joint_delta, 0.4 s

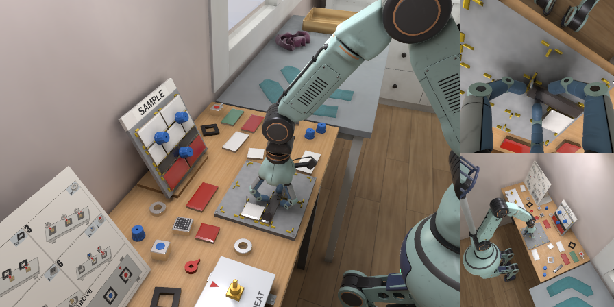R joints -4 18 119 -6 33 -81, 385 18 19, -2 -4 -100, 1 100 -4, 38, tips 0 -27 132, 24 14 133, -23 13 133. Torso joints 172. Base. Camera 213 735 732, 31 -73 -61, -92 -39 -1

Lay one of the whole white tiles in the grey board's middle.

R507459494508546484519t500492507i513507512m487508512 B500500500
